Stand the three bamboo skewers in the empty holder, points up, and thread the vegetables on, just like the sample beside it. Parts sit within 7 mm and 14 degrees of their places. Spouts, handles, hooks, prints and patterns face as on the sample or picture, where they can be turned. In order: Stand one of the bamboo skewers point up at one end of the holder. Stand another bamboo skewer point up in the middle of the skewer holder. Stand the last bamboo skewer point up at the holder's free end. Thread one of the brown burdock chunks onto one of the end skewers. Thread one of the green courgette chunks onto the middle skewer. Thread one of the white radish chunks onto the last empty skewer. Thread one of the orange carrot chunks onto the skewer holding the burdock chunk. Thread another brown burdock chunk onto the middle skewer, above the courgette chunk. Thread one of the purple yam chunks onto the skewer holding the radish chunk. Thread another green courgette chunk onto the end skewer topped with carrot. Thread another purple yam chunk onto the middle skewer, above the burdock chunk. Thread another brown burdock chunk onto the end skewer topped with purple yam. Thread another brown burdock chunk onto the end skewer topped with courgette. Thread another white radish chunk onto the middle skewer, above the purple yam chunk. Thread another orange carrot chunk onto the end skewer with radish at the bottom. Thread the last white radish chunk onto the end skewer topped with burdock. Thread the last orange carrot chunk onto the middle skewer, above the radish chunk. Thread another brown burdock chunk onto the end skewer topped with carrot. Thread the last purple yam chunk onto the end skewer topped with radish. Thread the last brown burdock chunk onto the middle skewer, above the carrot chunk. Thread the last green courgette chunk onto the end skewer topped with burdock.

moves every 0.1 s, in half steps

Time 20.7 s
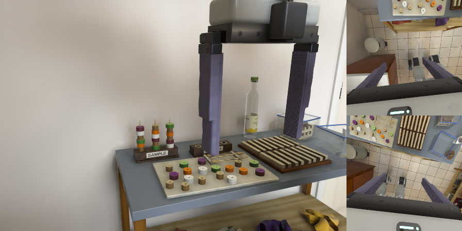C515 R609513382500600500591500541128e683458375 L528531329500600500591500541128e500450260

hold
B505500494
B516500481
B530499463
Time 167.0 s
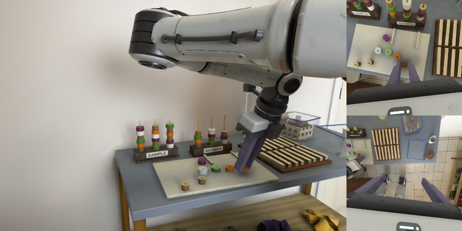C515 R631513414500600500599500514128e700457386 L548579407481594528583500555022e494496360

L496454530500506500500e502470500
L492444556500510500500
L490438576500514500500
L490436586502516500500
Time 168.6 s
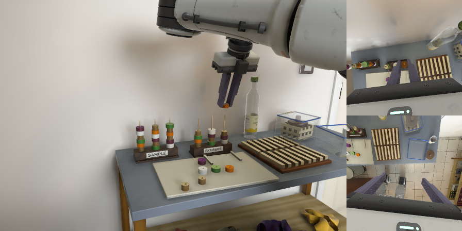C515 R631513413500600500599500514128e700457386 L543545451489594533595500532022e505483369

L500510500
L500522500
L500530500
L500534500
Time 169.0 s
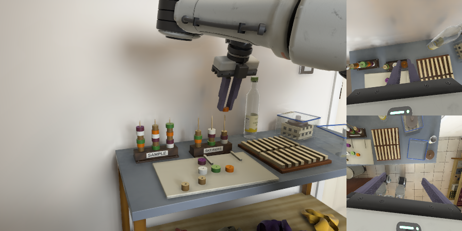C515 R631513414500600500599500514128e700457386 L543549451489594533595500532022e505485369

L500540498
L500544498e498510500
L500564494
L498584490
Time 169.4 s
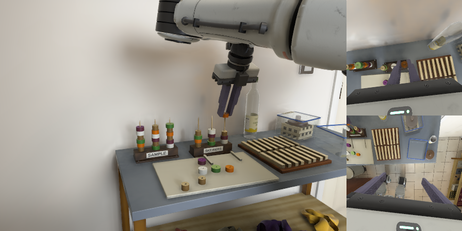C515 R631513413500600500599500514128e700457386 L543555452489593536595499532022e504487369

L498588488490500500500
L496578488488500500500
L496568486488500500500
L496560486
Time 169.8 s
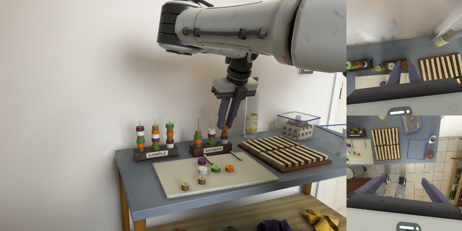C515 R631513413500600500599500514128e700457386 L543565451489594533595500532022e505492370

L496546488492500500500
L496540490
hold
hold
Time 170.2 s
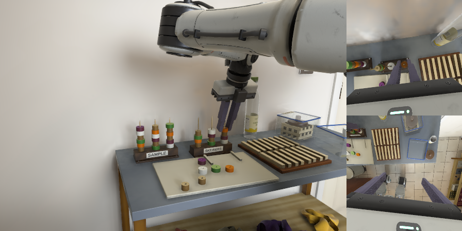C515 R631513413500600500599500514128e700457386 L543566451489594533595500532022e505492370

L498520494496500500500
L500504498498500500510
L500500500498500500500
hold
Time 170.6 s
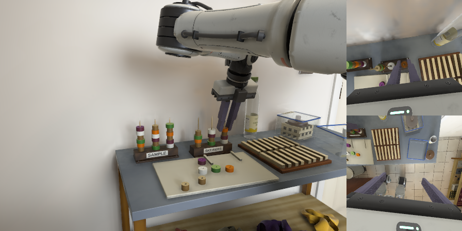C515 R631513414500600500599500514128e700457386 L543566451489594533595500532022e505492370

L500500500500500500500
hold
hold
hold
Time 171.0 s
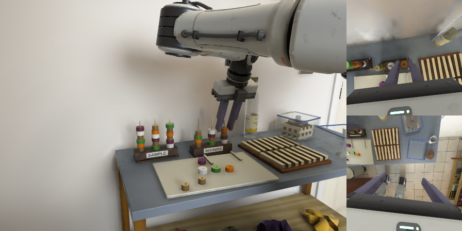C515 R631513414500600500599500514128e700457386 L543566451489594533595500532032e505492370

L502496492
L506492480
L508488466500498500500e484482484
L508488454500494500503
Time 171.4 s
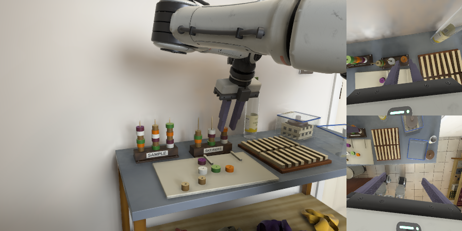C515 R631513414500600500599500514128e700457386 L544564445489594533594500533032e503490368

L494496448498486500500
L480506446498478500500
L468512446500470500500
L462516446500466500500
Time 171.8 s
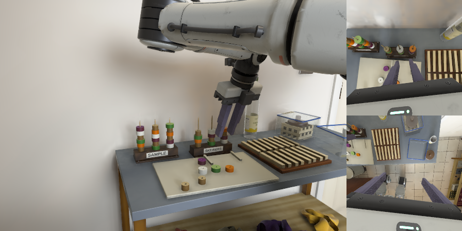C515 R631513414500600500599500514128e700457386 L539565434483594531587500549035e497489363

L460518444498466500500
L460520444498466500500
L460520444498466500500
L460518446498464500500
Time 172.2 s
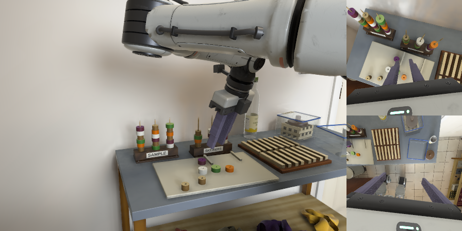C515 R631513414500600500599500514128e700457386 L530569422476594525571500570035e492491357

L460518446500464500500e480502472
L462518446500466500500
L466516450500470500500
L470514456498474500500
